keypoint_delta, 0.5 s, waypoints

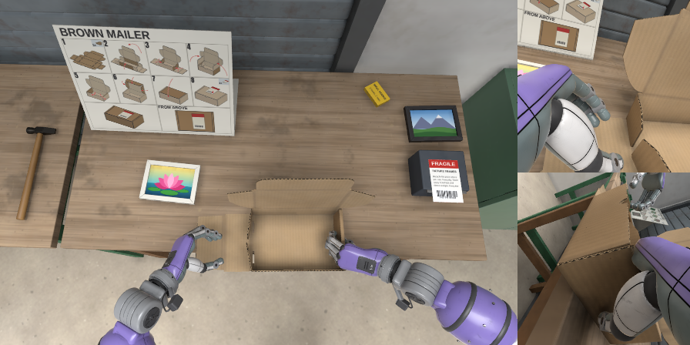R 211 913 93, -16 80 58, -98 -19 -1, 9, tips 7 38 121, 19 61 125, 4 63 125, -12 66 122. L -100 848 72, 73 67 12, 16 0 -99, 42, tips 15 -18 125, 21 -75 126, 4 -76 125, -12 -76 122. Base. Camera 1784, 0 95 30, 100 0 0

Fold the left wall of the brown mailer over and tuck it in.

R483434529560534439486533448t507479503i501516500m500514501r499512500 L500500500499500504501500496t500500500i500500500m500500500r500500500 B500500500
